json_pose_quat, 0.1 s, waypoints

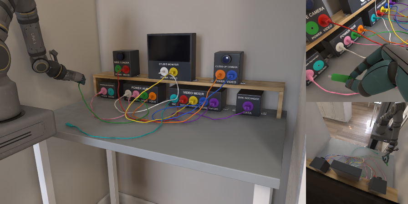R 532 143 139, 73 44 -53, 39 -90 -20, 0, tips 13 32 104, 13 49 105, 5 37 57. Base. Camera -312 -693 363, 84 46 -28, 48 -88 -3
{"arm": {"position": [0.532, 0.143, 0.139], "rotation": [0.184, -0.864, -0.132, -0.450], "gripper": 0.000, "thumb": [0.013, 0.032, 0.104], "index": [0.013, 0.049, 0.105], "middle": [0.005, 0.037, 0.057]}, "base": [0.000, 0.000, 0.000]}

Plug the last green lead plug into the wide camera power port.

{"arm": {"position": [0.577, 0.130, 0.161], "rotation": [0.146, -0.874, -0.007, -0.463], "thumb": [0.014, 0.036, 0.103], "index": [0.014, 0.046, 0.104], "middle": [0.005, 0.037, 0.058]}}
